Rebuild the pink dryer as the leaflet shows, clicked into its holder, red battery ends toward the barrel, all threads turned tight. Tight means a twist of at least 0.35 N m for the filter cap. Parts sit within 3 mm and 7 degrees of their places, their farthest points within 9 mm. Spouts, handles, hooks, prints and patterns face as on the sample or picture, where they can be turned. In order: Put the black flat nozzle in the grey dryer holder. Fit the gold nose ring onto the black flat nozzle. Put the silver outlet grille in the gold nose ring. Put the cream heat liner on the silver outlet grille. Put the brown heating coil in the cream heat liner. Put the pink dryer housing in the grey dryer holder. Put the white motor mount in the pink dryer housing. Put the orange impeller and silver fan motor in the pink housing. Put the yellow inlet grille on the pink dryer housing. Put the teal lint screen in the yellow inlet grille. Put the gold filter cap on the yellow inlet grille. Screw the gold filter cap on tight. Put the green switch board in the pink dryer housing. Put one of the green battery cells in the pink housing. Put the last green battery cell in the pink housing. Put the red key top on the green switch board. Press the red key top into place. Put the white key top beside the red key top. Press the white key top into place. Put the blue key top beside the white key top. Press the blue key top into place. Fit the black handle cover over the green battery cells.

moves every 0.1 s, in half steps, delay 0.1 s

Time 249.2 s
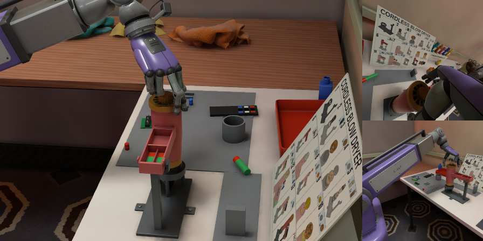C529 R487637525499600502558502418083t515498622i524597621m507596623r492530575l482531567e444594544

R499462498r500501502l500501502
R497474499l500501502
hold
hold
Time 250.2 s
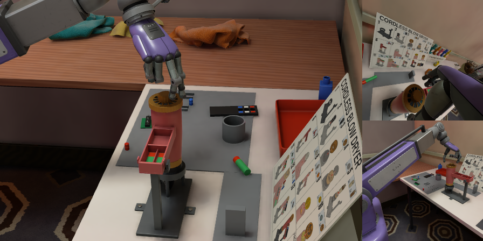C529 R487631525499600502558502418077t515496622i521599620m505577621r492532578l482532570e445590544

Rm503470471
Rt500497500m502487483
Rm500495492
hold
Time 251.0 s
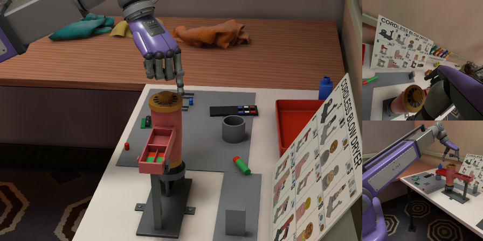C529 R487628528499600501560501420056t515496622i515598620m506536587r492532578l482532570e444587546

R502516573500478500500t500510498i500490499
R502538587500472500500t500511491i500490492
R499552594500470500500t500510487i500490486
R495560594502468499500t500509487i501490485
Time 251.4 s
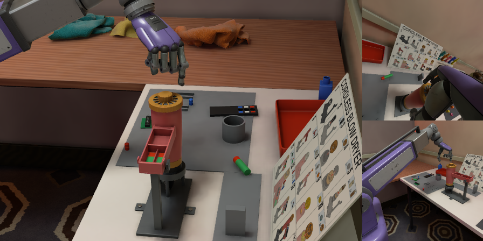C529 R488635544499600501573501432035t515510615i515584615m506536587r492532578l482532570e442593556

R490566595502468499500i501496493
R488568594501470497500t501506496i501496496
R487570593501470497500t500503499i500498499
R483572590502470499500t501510499i501490497m500499497r500499497l501500498
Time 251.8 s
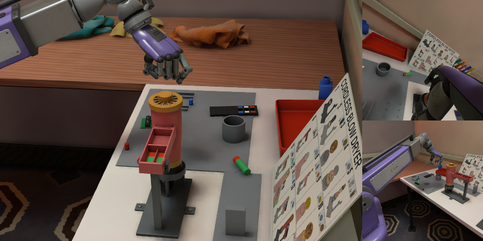C529 R486647561500600500585500447026t516516607i516579607m506536587r492532578l482532570e438602565

R479572588502470499500t500502499i500499499m500501500r499500500l500500501
R476574587502470499500t501500499m500500501
R475574586500472500500r500500501
R472574585500472500500
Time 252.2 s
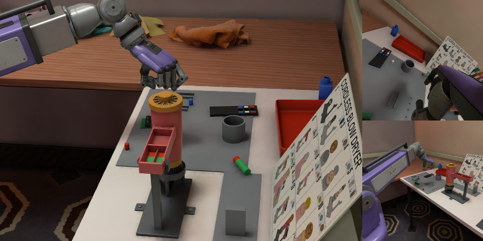C529 R482662579500600500594500465022t516520606i516576605m506536587r491532578l482532570e432614575

R470572582502472499500
R467572577502472499500
R467566570502476499500
R470556560502480499500
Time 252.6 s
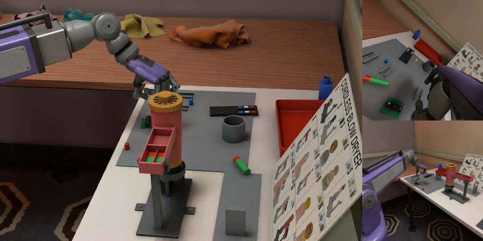C529 R477676595501600499599499483023t516519606i516577605m506536587r491531579l482532571e426627584

R476542547502484499500
R483530533501488502500
R489518519501492502500
R494508509
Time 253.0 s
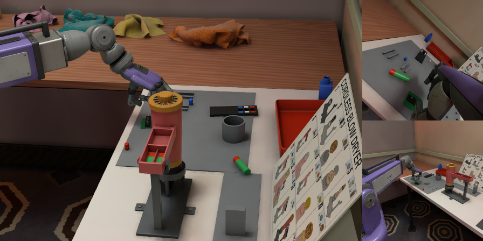C529 R472685604501600500600499493023t516519606i516577605m506536587r491531579l482532571e422635590

hold
R499498498
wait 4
R502498499
hold
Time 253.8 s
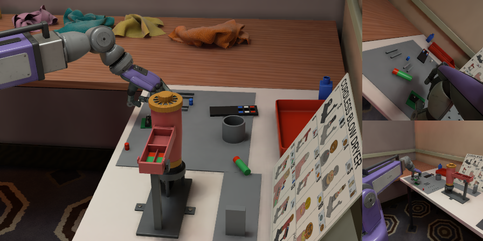C529 R472685605500600500600500494023t516519606i516577605m506536587r491531579l482532571e421636590

hold
hold
R493514497500498500500
R491528497
